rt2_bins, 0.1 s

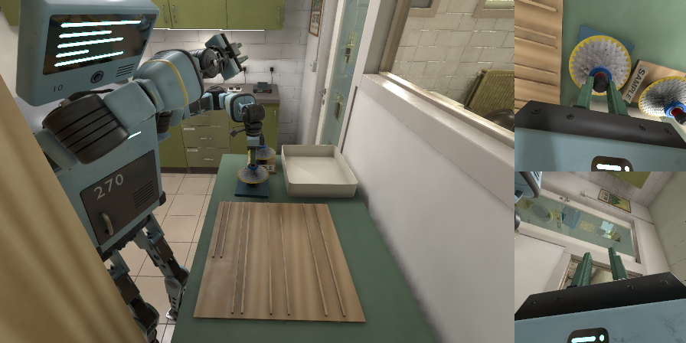R 321 356 579, 3 100 2, -54 0 84, 29. L 332 424 153, -1 0 -100, -41 91 0, 25. Base. Camera 715 -392 688, -34 76 -55, 91 41 1

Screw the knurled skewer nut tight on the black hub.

0 128 128 128 128 128 128 187 128 128 128 128 128 128 222 128 128 128
